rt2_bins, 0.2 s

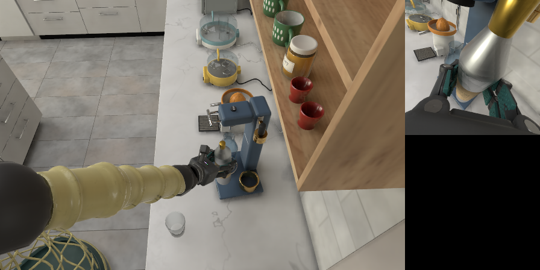R 801 -506 244, 84 -3 -54, -3 -100 0, 55. Camera 385 -812 1082, 43 42 -80, 68 -73 -1

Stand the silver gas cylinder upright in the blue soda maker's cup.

0 153 109 117 128 122 128 151
